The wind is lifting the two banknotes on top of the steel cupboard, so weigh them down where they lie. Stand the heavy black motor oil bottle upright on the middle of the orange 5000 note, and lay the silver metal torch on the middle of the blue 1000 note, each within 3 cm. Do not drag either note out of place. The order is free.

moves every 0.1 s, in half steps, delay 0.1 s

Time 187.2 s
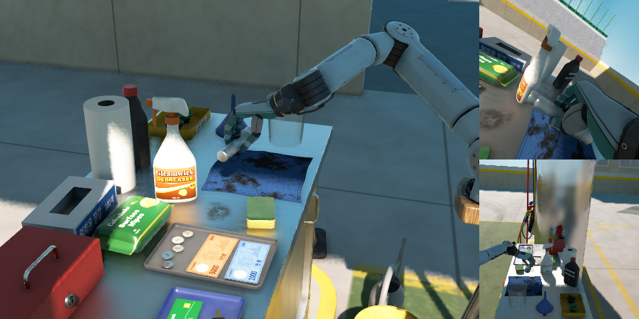C527 R499648565464593499413467536022t517528624i521565626m504564625r488563622l473564609e608602630

R515488353500488500500e430476434
R509494352502488502500e424482428
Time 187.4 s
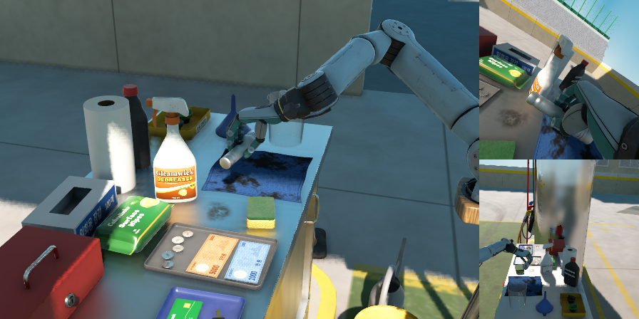C527 R500647554464593498412467534022t517528624i521565626m504564625r488563622l474562609e603600625

R505498352502488502500r501494498l499500500e419486423
R503504352500490502500e417490417
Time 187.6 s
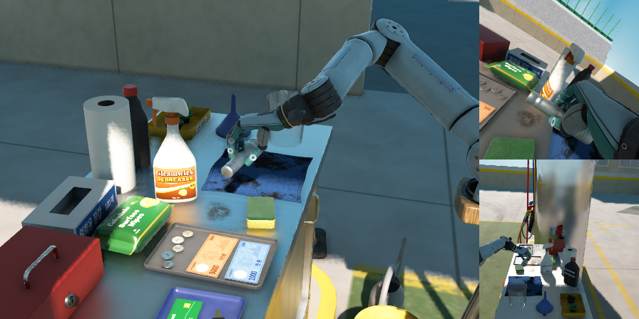C527 R501647543464593497411467531022t517528624i521565626m504564625r488563622l474562609e597598620

R503510352500490502500e417496411
R503514354500490502500e419500405
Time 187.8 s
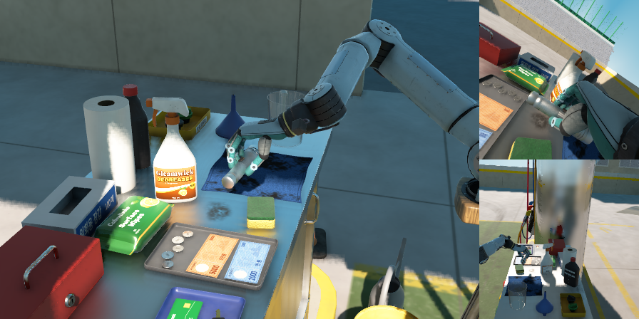C527 R501648531464593496410466528022t517528624i521565626m504564625r488563622l474563609e591597614

R505520354500490502500e421504401
R505524356502490502500e423508396
